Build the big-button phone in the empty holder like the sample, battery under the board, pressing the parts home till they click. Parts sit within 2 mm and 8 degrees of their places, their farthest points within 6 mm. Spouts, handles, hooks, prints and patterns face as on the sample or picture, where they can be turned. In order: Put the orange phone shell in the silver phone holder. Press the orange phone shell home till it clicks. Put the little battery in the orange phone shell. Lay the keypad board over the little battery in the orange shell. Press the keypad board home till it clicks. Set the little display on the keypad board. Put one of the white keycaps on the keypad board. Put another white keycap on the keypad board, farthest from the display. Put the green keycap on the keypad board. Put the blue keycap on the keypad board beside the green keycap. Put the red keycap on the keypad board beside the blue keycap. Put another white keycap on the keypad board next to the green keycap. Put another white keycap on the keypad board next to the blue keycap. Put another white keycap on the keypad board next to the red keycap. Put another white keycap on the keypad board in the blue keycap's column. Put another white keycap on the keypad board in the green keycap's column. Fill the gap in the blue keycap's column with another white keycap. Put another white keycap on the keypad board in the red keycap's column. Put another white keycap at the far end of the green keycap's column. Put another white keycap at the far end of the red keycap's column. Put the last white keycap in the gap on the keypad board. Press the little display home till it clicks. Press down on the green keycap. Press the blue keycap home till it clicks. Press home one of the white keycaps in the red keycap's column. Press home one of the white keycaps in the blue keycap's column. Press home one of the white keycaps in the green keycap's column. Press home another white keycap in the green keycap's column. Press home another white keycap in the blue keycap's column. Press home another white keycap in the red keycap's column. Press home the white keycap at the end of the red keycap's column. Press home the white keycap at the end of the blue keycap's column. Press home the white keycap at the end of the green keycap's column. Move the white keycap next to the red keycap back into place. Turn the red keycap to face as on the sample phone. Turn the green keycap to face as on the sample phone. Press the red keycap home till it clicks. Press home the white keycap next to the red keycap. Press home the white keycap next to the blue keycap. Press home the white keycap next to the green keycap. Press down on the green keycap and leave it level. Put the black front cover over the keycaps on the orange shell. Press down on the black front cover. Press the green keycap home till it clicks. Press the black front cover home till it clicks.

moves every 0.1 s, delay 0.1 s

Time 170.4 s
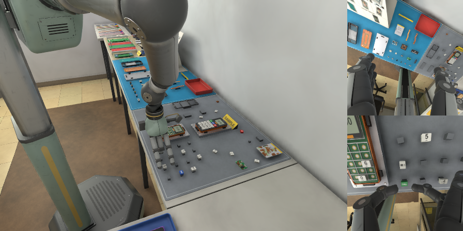C534 R484633393500600500537500407026t500477629i523602630m500521631r477603629e492509337 L484532541500600499565499424126t500576645i523426647m500426647r477426647e408451535

R497504500t500504500m500496500
R497508500t500505500m500494500
R498507500t500505500
R499505500t500504500m500494500
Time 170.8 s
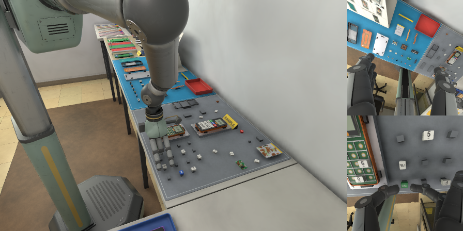C534 R483635393500600500537500407019t500480629i523602630m500517631r477603629e493510338 L484532541500600499565499424126t500576645i523426647m500426647r477426647e408451535

Rt500503500m500494500
Rt500503499m500494499
R498499500t500499499m500499499
Rt500500498i500499501m500498498r500498502
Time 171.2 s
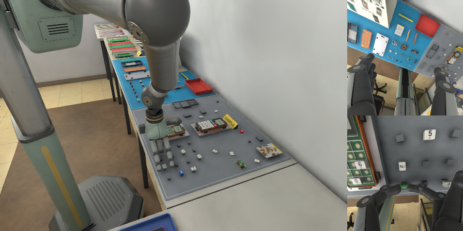C534 R483636393500600500537500407011t500483629i523602630m500512631r477603629e493511338 L484532541500600499565499424126t500576645i523426647m500426647r477426647e408451535

Rt500500499i500498502r500496504
Rt500502499i500497502m500498499
Ri500497502m500498500r500498502
hold
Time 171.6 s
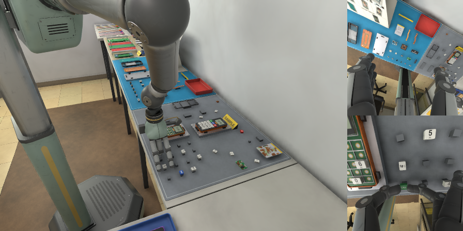C534 R483636393500600500537500407011t500483628i523599632m500511630r477599632e493511338 L484532541500600499565499424126t500576645i523426647m500426647r477426647e408451535

Rt500501500i500497503r500499500
hold
R499499500
R499497500i500501499
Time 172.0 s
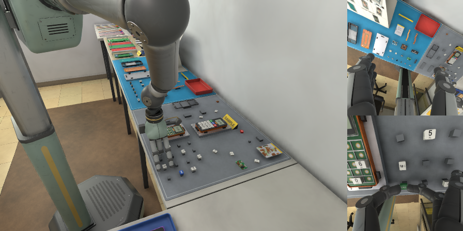C534 R483636393500600500537500407011t500483628i523597634m500511630r477595635e493511338 L484532541500600499565499424126t500576645i523426647m500426647r477426647e408451535

R499493503
R503486512t500502500m500498499
R507482523
R512487539
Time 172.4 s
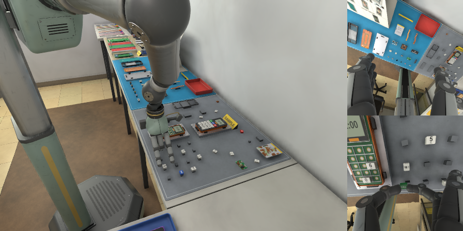C534 R484632397500600500537500407010t500483629i523596635m500510631r477594637e493510338 L484531540500600499565499424126t500576645i523426647m500426647r477426647e408451535

R516493552
R517497554
R515500546
R509502530
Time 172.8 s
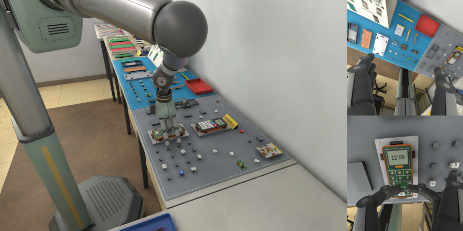C534 R492630418500600500537500407010t500483629i523596635m500510631r477594637e503520351 L484532541500600499565499424126t500576645i523426647m500426647r477426647e408451534

R503502515
hold
R499499500
hold
